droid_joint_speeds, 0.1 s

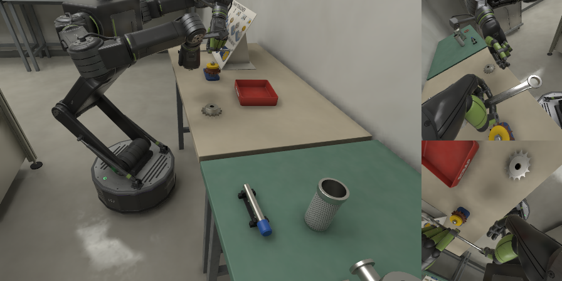R joints 91 42 -79 89 -49 86 -69, 430 -59 1016, -48 86 -16, 9 -14 -99, 24, tips 15 28 125, 24 66 126, 6 66 125, -10 40 66, -21 39 60. L joints 104 38 -91 94 118 -65 -2, 458 55 995, -26 -5 -96, -47 88 8, 6, tips 16 -30 108, 18 -59 107, 6 -45 63, -10 -43 56, -22 -41 52. Torso joints 326. Base. Camera 793 -919 1325, -23 75 -61, 94 33 4

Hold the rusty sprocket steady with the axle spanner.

[0.05, -0.29, -0.03, -0.03, -0.20, -0.21, 0.18, 0.75, 0.000, 0.000, 0.000, 0.000, 0.000, 0.000, 0.000, 0.000, 0.000, 0.000, 0.000, 0.000, 0.000, 0.000, 0.000, 0.00, 0.00, 0.00, 0.01, 0.00, 0.00, 0.00, 1.00, 0.000, 0.000, 0.000, 0.000, 0.000, 0.000, 0.000, 0.000, 0.000, 0.000, 0.000, 0.000, 0.000, 0.000, 0.000, 0.000, 0.000, 0.000, 0.00]
